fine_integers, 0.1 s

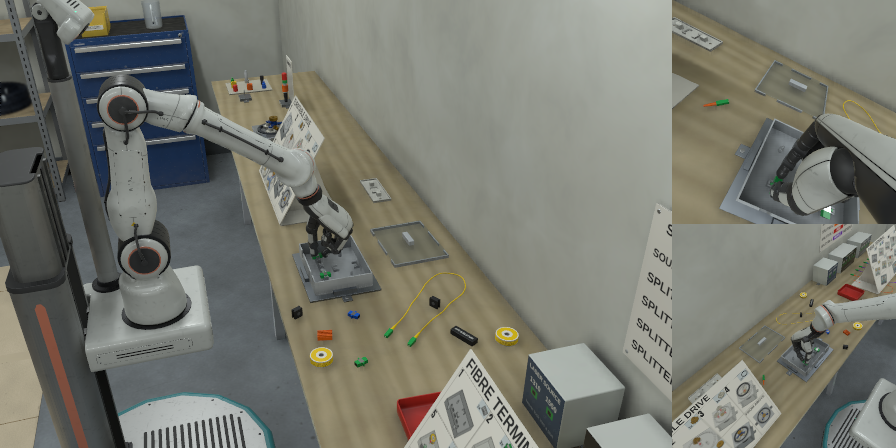R 498 59 46, -27 19 -95, 95 -8 -29, 0, tips 21 52 177, 23 82 177, 9 63 94, -14 59 84, -31 58 76. Base. Camera 189 -1406 952, 21 85 -48, 97 -25 -4
49844,5940,4638,-20973,-18793,1065,0,2081,5249,17743,2258,8183,17747,935,6311,9444,-1433,5898,8365,-3095,5802,7576,0,0,0

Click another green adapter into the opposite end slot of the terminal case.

49803,5960,3395,-20360,-18466,1831,0,2218,6120,17512,2330,7897,17611,926,6307,9426,-1448,5926,8336,-3015,5754,7609,13,8,-1
